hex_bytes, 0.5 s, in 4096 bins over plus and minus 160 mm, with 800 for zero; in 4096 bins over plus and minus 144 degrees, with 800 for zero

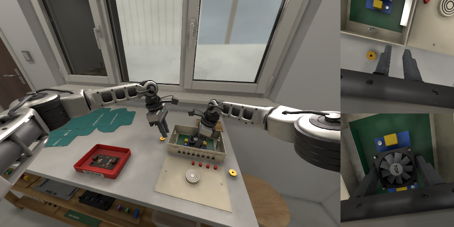R 130 398 437, -30 95 7, 24 0 97, 70. L -21 321 411, 30 95 -7, -23 0 -97, 23. Base. Camera 428, 0 48 88, 100 0 0

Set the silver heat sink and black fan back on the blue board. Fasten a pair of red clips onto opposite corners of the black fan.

89978B55D8008008005C8952897871800800800CAA800800800
